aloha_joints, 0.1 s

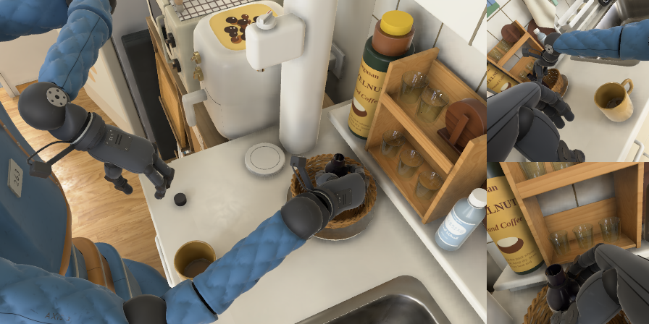R joints 48 24 -26 69 52 -45 46, 724 -206 966, 27 74 -62, 94 -34 0, 40, tips 16 17 124, 26 73 125, 6 74 125, -14 43 56. L joints 99 -5 -88 113 -122 92 -88, 342 -146 1062, 0 0 -100, -90 43 0, 42, tips 16 -17 123, 26 -76 124, 6 -76 124, -13 -40 66. Torso joints 384. Camera 378 -612 1673, 20 58 -79, 92 -38 -5
[1.734, -0.095, -1.531, 1.967, -2.125, 1.601, -1.527, 0.44, 0.016, -0.017, 0.123, 0.026, -0.076, 0.124, 0.006, -0.076, 0.124, -0.013, -0.040, 0.066, 0.845, 0.426, -0.452, 1.201, 0.908, -0.779, 0.807, 0.42, 0.016, 0.017, 0.124, 0.026, 0.073, 0.125, 0.006, 0.074, 0.125, -0.014, 0.043, 0.056, 0.384]

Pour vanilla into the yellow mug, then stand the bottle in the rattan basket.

[1.734, -0.095, -1.531, 1.967, -2.125, 1.601, -1.527, 0.44, 0.017, -0.017, 0.123, 0.026, -0.076, 0.124, 0.006, -0.076, 0.124, -0.013, -0.040, 0.066, 0.829, 0.414, -0.456, 1.163, 0.918, -0.739, 0.767, 0.26, 0.020, 0.051, 0.113, 0.024, 0.055, 0.120, 0.006, 0.056, 0.119, -0.013, 0.043, 0.056, 0.384]
